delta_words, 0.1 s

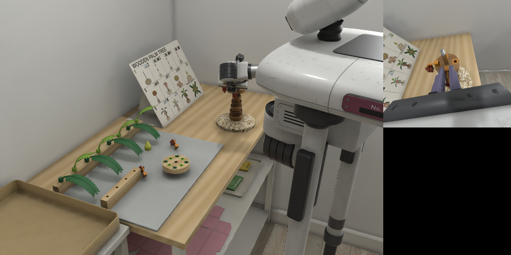R 174 588 1484, 21 55 80, 97 0 -26, 11. Base. Camera 774, 0 46 89, 100 1 0

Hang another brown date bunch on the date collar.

R down 2 tipaway 0 open 13
